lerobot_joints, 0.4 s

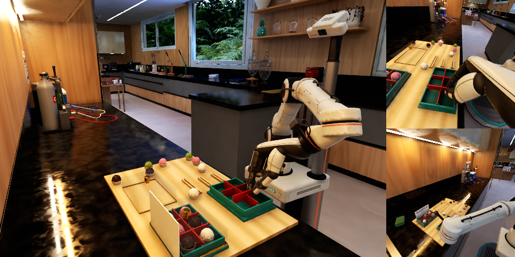R joints -56 34 65 -86 129 113, 551 388 56, 47 -4 -88, -9 -100 0, 0, tips 22 56 176, 25 74 178, 9 64 89, -14 61 79, -31 59 72. Torso joints 364. Camera 1005 894 425, -43 -86 -27, -89 45 0
{"j1.pos": -55.7, "j2.pos": 34.2, "j3.pos": 65.1, "j4.pos": -86.0, "j5.pos": 128.7, "j6.pos": 113.1, "grip.pos": 0, "thumb_x.pos": 22.3, "thumb_y.pos": 56.4, "thumb_z.pos": 175.6, "index_x.pos": 24.8, "index_y.pos": 73.6, "index_z.pos": 178.0, "middle_x.pos": 9.1, "middle_y.pos": 63.8, "middle_z.pos": 88.7, "ring_x.pos": -14.2, "ring_y.pos": 60.6, "ring_z.pos": 79.2, "little_x.pos": -31.1, "little_y.pos": 59.5, "little_z.pos": 72.5, "t1.pos": 364.3}

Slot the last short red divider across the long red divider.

{"j1.pos": -55.7, "j2.pos": 34.3, "j3.pos": 66.3, "j4.pos": -84.7, "j5.pos": 127.0, "j6.pos": 115.0, "grip.pos": 0, "thumb_x.pos": 27.1, "thumb_y.pos": 80.9, "thumb_z.pos": 165.6, "index_x.pos": 28.3, "index_y.pos": 47.9, "index_z.pos": 166.5, "middle_x.pos": 9.1, "middle_y.pos": 63.9, "middle_z.pos": 88.7, "ring_x.pos": -14.7, "ring_y.pos": 60.4, "ring_z.pos": 79.1, "little_x.pos": -30.5, "little_y.pos": 59.4, "little_z.pos": 72.6, "t1.pos": 364.3}
